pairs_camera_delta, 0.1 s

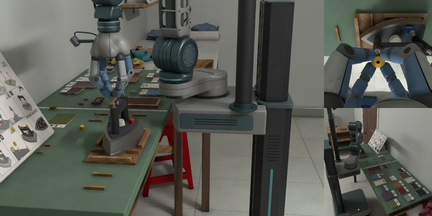R -135 -49 1165, 2 95 30, 80 -20 56, 18, tips 0 -18 157, 19 0 157, 0 19 157, -19 0 157. Base. Camera 493, -2 -95 -31

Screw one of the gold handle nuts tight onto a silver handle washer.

position x=+0 y=+1 z=+0 rotation rx=+0.0 ry=+0.1 rz=+0.0 grip=-15 thumb thumb_x=+0 thumb_y=+11 thumb_z=-5 index index_x=-18 index_y=+0 index_z=-9 middle middle_x=+0 middle_y=-17 middle_z=-8 ring ring_x=+18 ring_y=+0 ring_z=-9 | base forward=+0 left=+0 turn_left=+0.0
